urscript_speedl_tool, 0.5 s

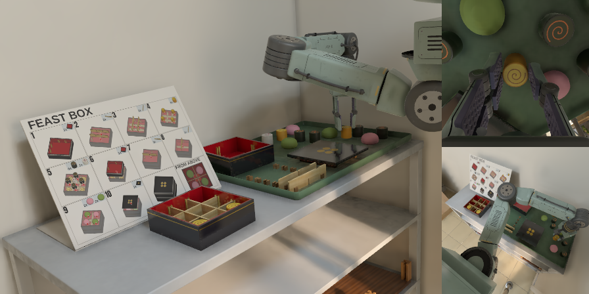R 357 393 1511, 0 100 0, 100 0 0, 32. Base. Camera 458, -3 28 96, 100 10 0

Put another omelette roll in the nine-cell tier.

speedl(in_tool([-0.048, -0.046, -0.093, -0.04, 0.00, -0.22]), a=5)
rq_move(189)
set_base([0.000, 0.000, 0.000])
